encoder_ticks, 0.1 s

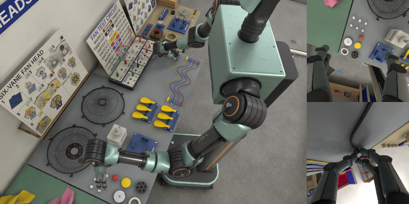R joints 5 25 40 -7 -84 73, 182 -578 820, -63 -41 -65, 27 -91 31, 0, tips 0 -9 144, 12 12 148, -12 -2 142. L joints 25 17 89 17 -114 90, 530 340 1080, 0 0 -100, 0 -100 0, 126, tips 0 75 145, 12 -74 147, -12 -74 147. Torso joints 931. Base. Camera 356 581 2070, -1 -51 -86, -100 -5 5
2106,2330,2509,1965,1088,2883,0,0,-9,144,12,12,148,-12,-2,142,2333,2238,3056,2236,754,3067,126,0,75,145,12,-74,147,-12,-74,147,931,0,0,2048

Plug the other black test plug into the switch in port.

2058,2347,2618,1995,1025,2883,0,0,2,139,12,-7,139,-12,-5,141,2332,2238,3057,2237,754,3067,126,0,75,145,12,-74,147,-12,-74,147,931,0,0,2048
